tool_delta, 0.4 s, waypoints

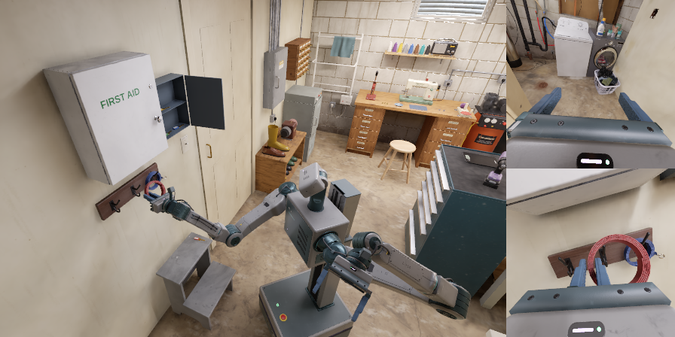R -504 830 998, -87 -3 50, 49 17 86, 17. L 234 743 420, -60 38 -70, -79 -11 61, 110. Camera 2051, 0 56 83, 100 0 0

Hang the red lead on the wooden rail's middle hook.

R485495576501502500483 L500500500500500500500
